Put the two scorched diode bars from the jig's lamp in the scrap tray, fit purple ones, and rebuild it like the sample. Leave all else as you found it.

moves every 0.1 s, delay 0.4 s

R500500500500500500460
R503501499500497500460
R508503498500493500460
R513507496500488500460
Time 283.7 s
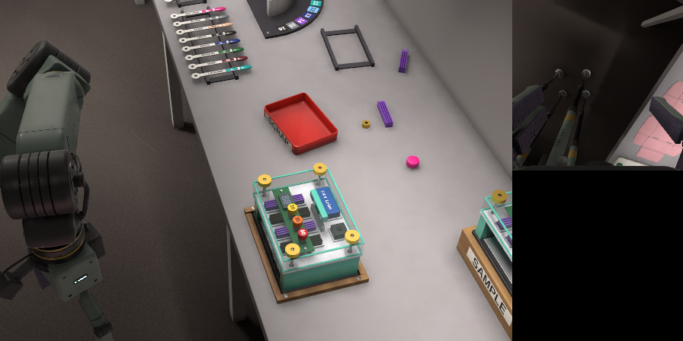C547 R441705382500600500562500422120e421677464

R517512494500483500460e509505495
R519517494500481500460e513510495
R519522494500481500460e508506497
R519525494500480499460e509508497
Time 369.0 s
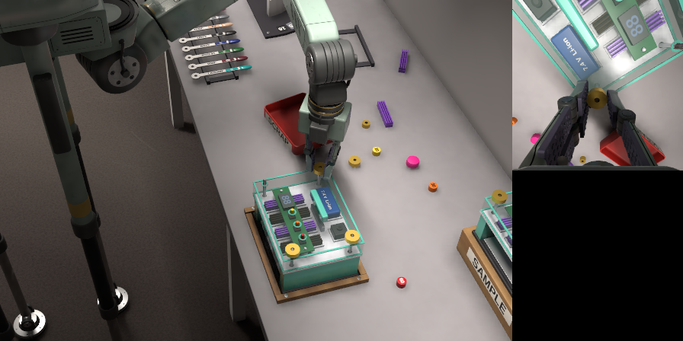C547 R529752492500600500405500532023e503693579

R500500500500504500500
R500500500500523500500
R500500500500543500500
R500500500500553500500e506519501
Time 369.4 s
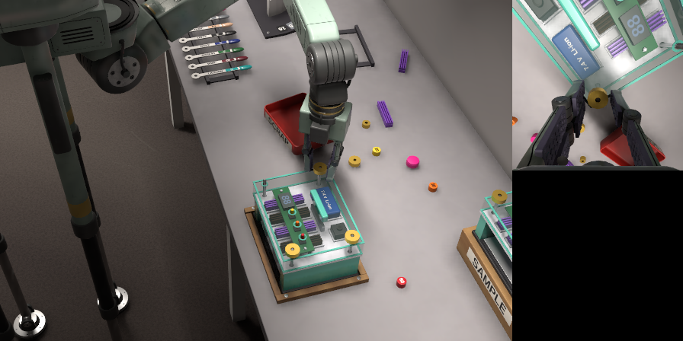C547 R529752492500600500405500532033e503693579

R500500500500553500500
R500500500500554500500
R500500500500554500500
R500500500500554500500
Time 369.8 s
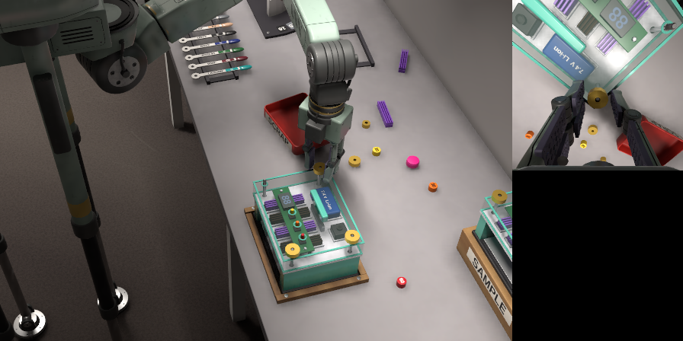C547 R529752492500600500421500561033e504696579

R501500500500553500500
R501500500500555500500e501503500
R500500500500554500500
R500500500500553500500
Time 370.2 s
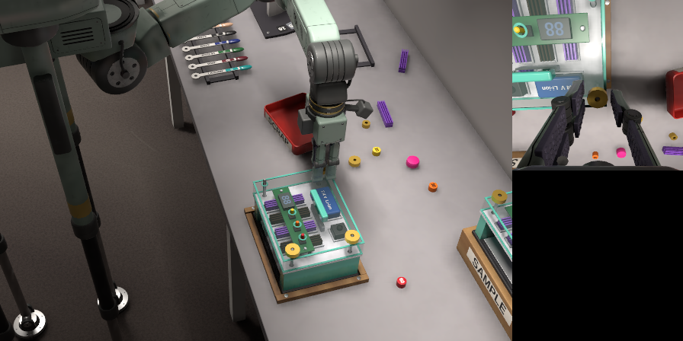C547 R529752493500600500489500599033e506703579

R500501499500553500500e499496501
R500501500500555500500
R500499500500554500500
R500500499500554500500e500500500
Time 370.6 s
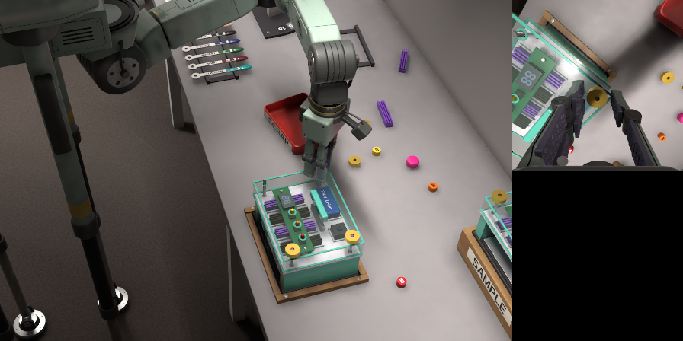C547 R529752493500600500563500577033e507706579

R500500500500554500500e498494501
R499500500500554500500
R500500500500554500500e500499499
R500501500500554500500e499495499
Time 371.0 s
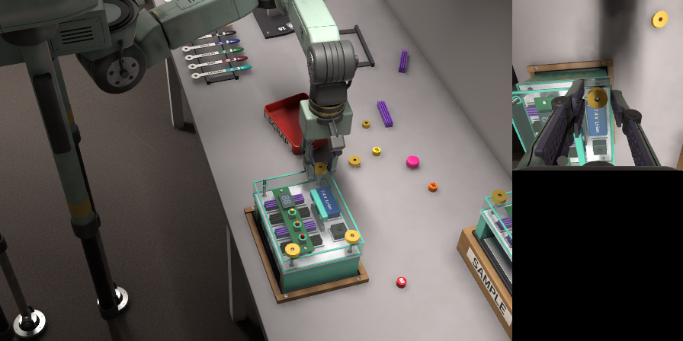C547 R529752492500600500600500509033e508707579

R500500500500555500500
R499499500500555500500e501504500
R500500500500555500500e499496500
R500500500500554500500
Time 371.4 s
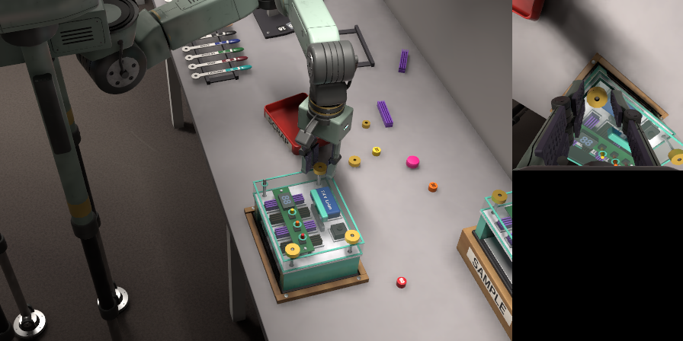C547 R529752492500600500576500435033e507706579

R500500500500554500500e501503499
R500500500500554500500e499495499
R499500500500550500500
R499500500500531500500
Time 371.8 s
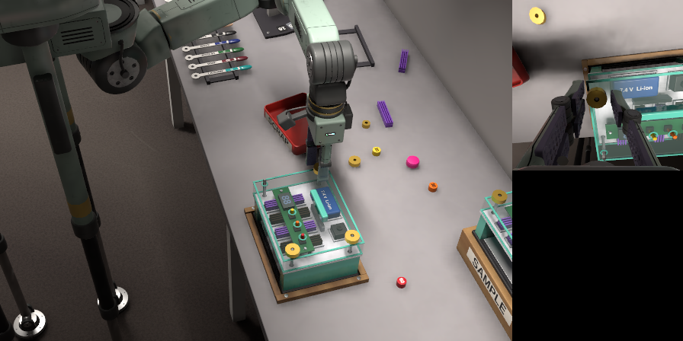C547 R529752492500600500506500400033e507706579

R500500500500511500500
hold
R500500500500500500484
hold
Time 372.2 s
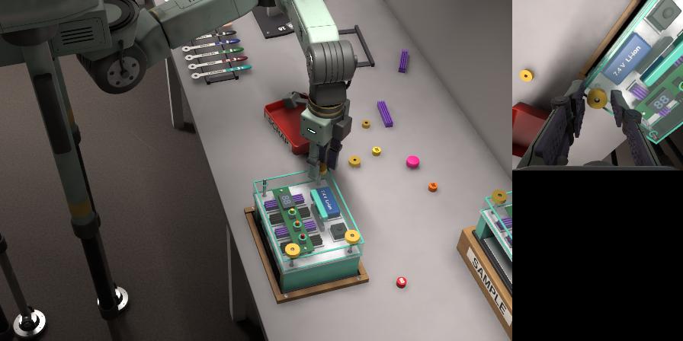C547 R529752492500600500433500426033e507706579

hold
hold
hold
hold
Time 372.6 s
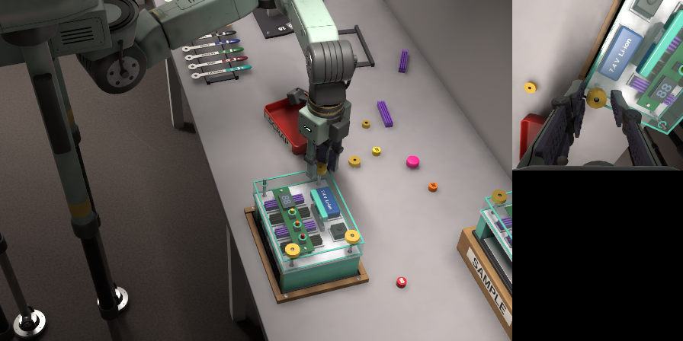C547 R529752492500600500426500433032e507706579

hold
R499500500500500500490
R499500500500496500500
R500500500500477500500
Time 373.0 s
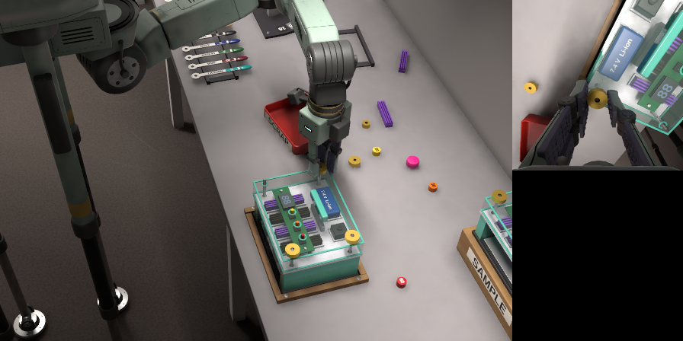C547 R529752492500600500426500433023e507706579

R500500500500458500500
R500500499500448500500
R500500499500446500500e495482499
R500500499500446500500
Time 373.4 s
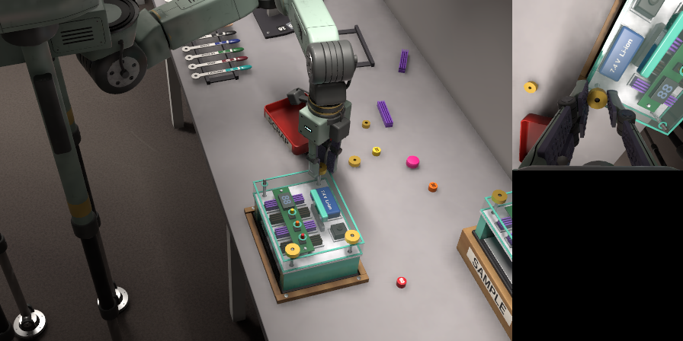C547 R529752492500600500427500431023e507706579

R500500500500446500500
R500500500500446500500
R500500499500447500500e497491499
R500500499500445500500e499498500
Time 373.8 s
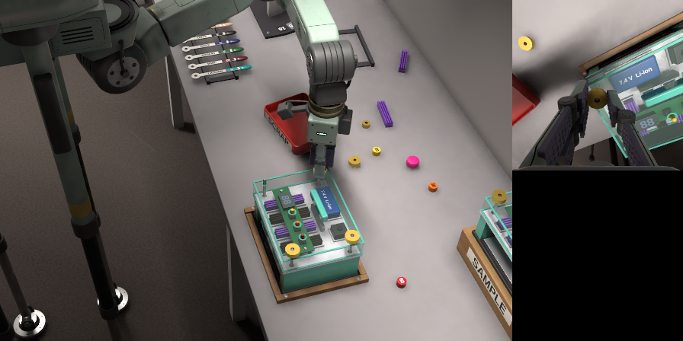C547 R529752492500600500489500401023e506700579

R500500499500446500500e499498500
R500500499500446500500e501503501
R500500499500446500500
R500500499500446500500e500500500
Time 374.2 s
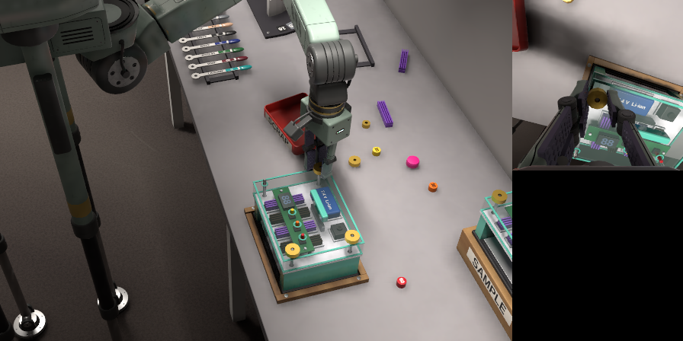C547 R529752493500600500563500423023e504694579

R500500499500446500500e501502501
R500500499500446500500e500500501
R500500499500446500500e501503501
R500500499500446500500
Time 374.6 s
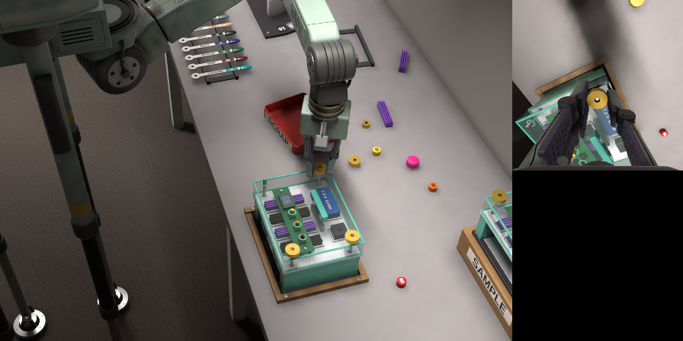C547 R529752493500600500600500492023e503694579

R500500499500445499500e501503501
R500500500500446499500
R500500500500446500500e499498500
R500500500500446500500e501503500
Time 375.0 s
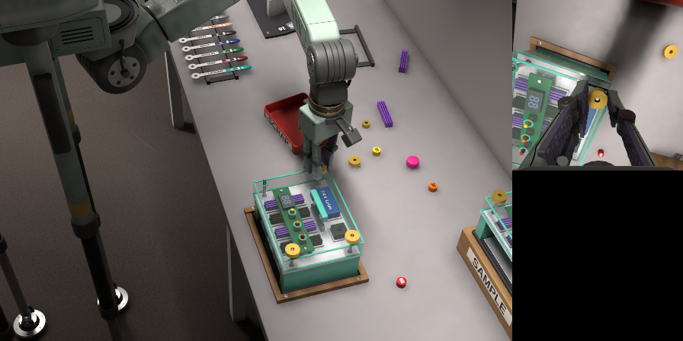C547 R529752493500600500576500565023e503694579

R500500500500446500500
R500500500500446500500e501502500
R500500500500446500500e501502500
R500500500500445500500e499498499
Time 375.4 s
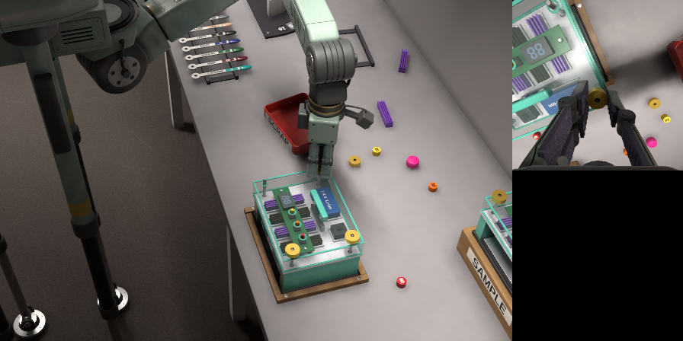C547 R529752493500600500505500600023e503694579

R500500500500449500500e500501500
R500500500500469500500
R500500500500489500500
hold
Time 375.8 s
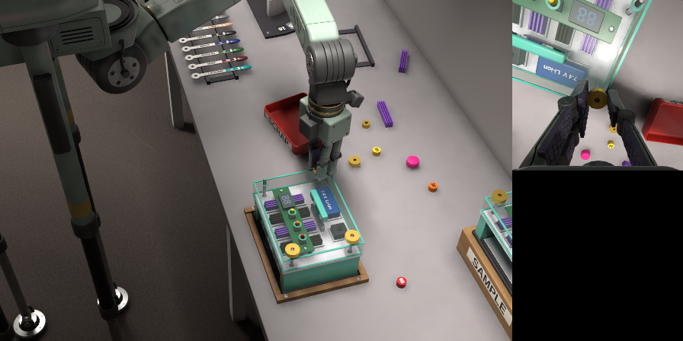C547 R529752493500600500432500574023e503694579

hold
R500500500500500500510
hold
hold
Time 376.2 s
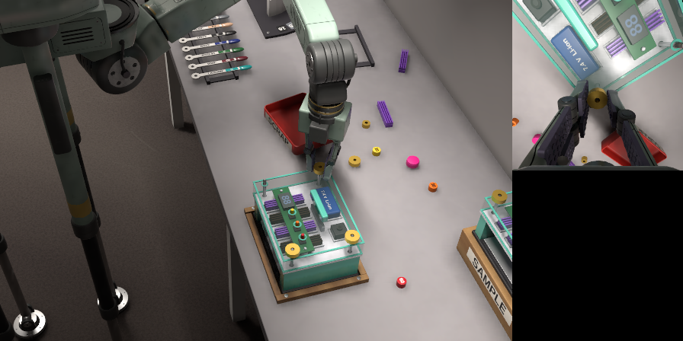C547 R529752492500600500406500534023e503694579

hold
hold
hold
R500500500500512500500e502506501
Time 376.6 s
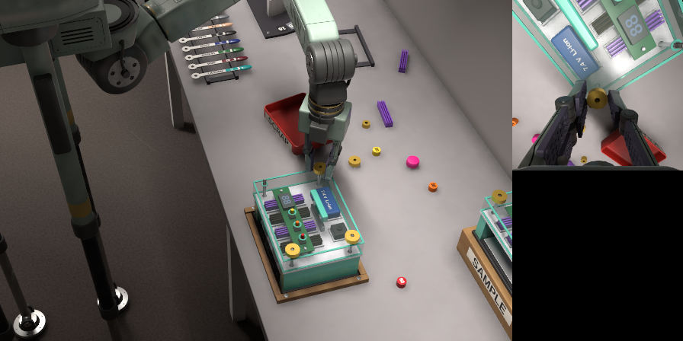C547 R529752492500600500406500533031e503694579

R500500500500533500500
R500500500500548500500
R500500500500552500500e506518500
R500500500500554500500
R501501500500554500500
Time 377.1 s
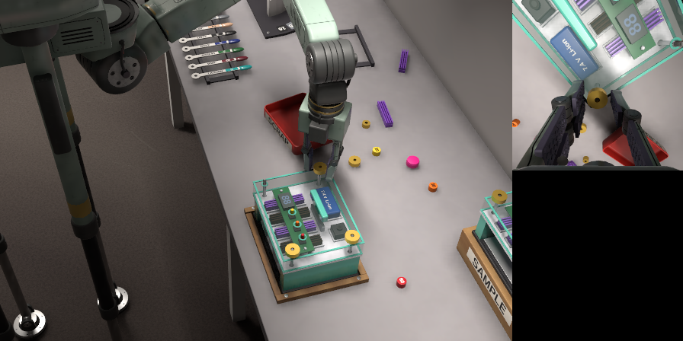C547 R529752492500600500408500540033e504695579

R501500500500554500500
R500500500500553500500e503508499
R500500500500554499500e500499500
R500500500500555500500
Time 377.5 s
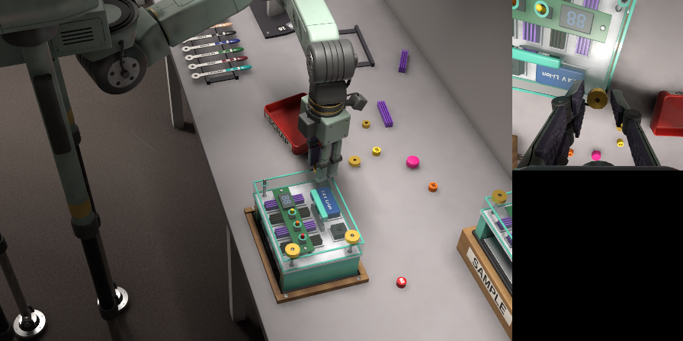C547 R529752493500600500460500592033e506702579

R500500500500555500500
R501500499500554500500e499497500
R500500500500554500500
R500499500500554500500e501502499
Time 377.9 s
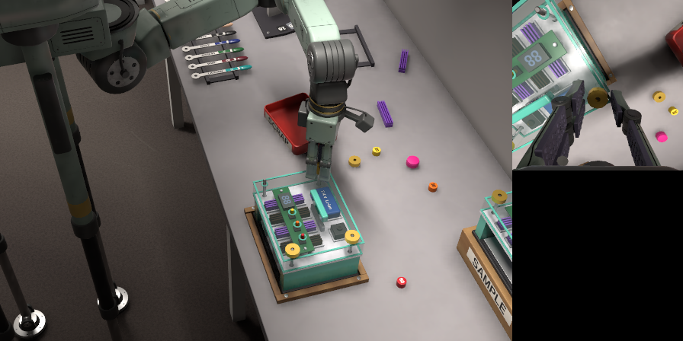C547 R529752492500600500537500593033e507705579

R500500500500554500500e499496500
R500501500500554500500
R500500500500554500500
R500500499500553500500e500498500
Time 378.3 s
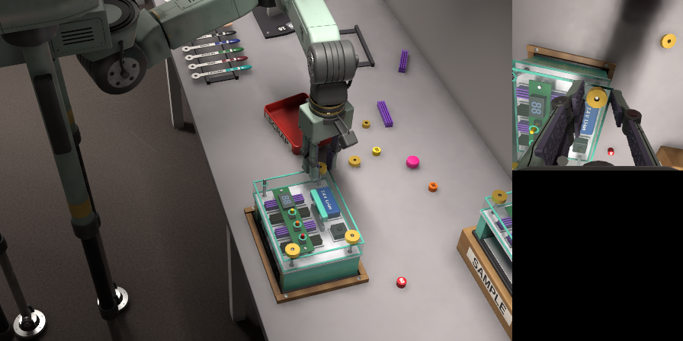C547 R529752492500600500593500538033e507706579

R500501500500553500500e498493501
R500500500500554500500
R500500500500555500500e500499499
R500500500500553500500e499496500
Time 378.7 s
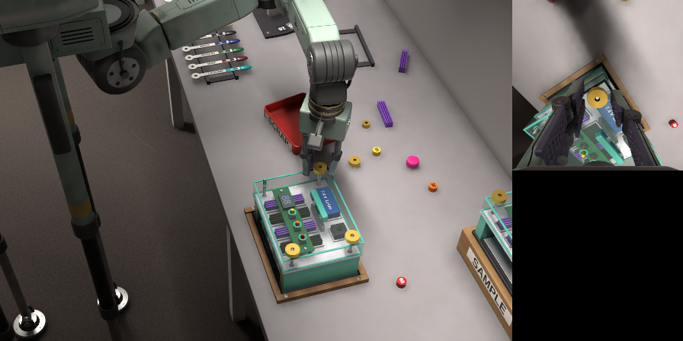C547 R529752492500600500591500459033e508707579

R499499500500554500500
R499500500500554500500e501503499
R500501500500554500500e499495499
R500500500500553500500
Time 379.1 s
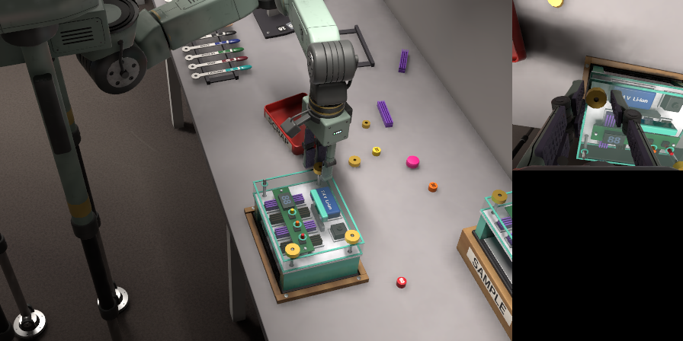C547 R529752492500600500535500406033e507706579

R500499500500542500500
R500500500500522500500
hold
hold
